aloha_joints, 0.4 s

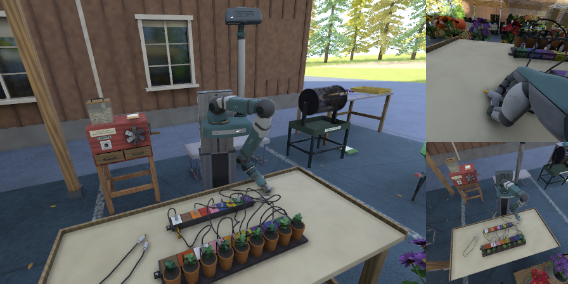R joints -35 80 130 -80 49, 343 240 -4, 4 58 -81, 100 -5 2, 2, tips 19 33 105, 19 58 107, 6 44 71. Torso joints 792. Base. Camera 1317 -181 712, -93 10 -37, 13 99 -5
[-0.607, 1.389, 2.274, -1.402, 0.863, 0.02, 0.019, 0.033, 0.105, 0.019, 0.058, 0.107, 0.006, 0.044, 0.071, 0.792, 0.000, 0.000, 0.000]

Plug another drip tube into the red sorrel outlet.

[-0.607, 1.393, 2.271, -1.403, 0.864, 0.00, 0.020, 0.047, 0.099, 0.022, 0.045, 0.100, 0.006, 0.044, 0.066, 0.792, 0.000, 0.000, 0.000]
